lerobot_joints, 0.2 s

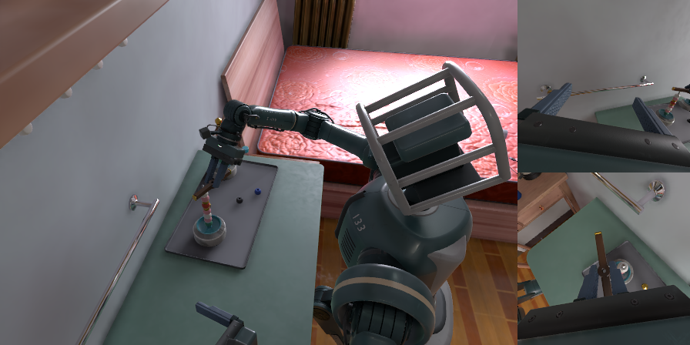R joints 79 32 -57 90 -88 82 -17, 534 -60 1052, 17 56 -81, 95 -31 -1, 21. L joints -1 41 59 142 -105 77 -5, 367 394 1157, 98 -16 -14, -18 -97 -16, 110. Torso joints 353. Base. Camera 151 594 1769, 26 -69 -68, -94 -34 0
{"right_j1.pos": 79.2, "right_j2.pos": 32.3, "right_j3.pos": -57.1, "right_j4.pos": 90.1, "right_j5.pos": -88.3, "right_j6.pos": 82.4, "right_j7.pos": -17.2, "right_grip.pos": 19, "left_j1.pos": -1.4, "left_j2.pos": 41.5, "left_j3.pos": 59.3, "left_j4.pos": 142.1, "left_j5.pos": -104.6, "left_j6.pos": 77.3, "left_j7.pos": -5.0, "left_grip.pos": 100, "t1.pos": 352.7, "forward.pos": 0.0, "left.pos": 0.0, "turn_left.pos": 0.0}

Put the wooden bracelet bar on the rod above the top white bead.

{"right_j1.pos": 79.3, "right_j2.pos": 31.6, "right_j3.pos": -57.3, "right_j4.pos": 89.6, "right_j5.pos": -88.7, "right_j6.pos": 82.2, "right_j7.pos": -17.0, "right_grip.pos": 0, "left_j1.pos": -1.4, "left_j2.pos": 41.5, "left_j3.pos": 59.3, "left_j4.pos": 142.1, "left_j5.pos": -104.5, "left_j6.pos": 77.3, "left_j7.pos": -5.1, "left_grip.pos": 100, "t1.pos": 352.7, "forward.pos": 0.0, "left.pos": 0.0, "turn_left.pos": 0.0}
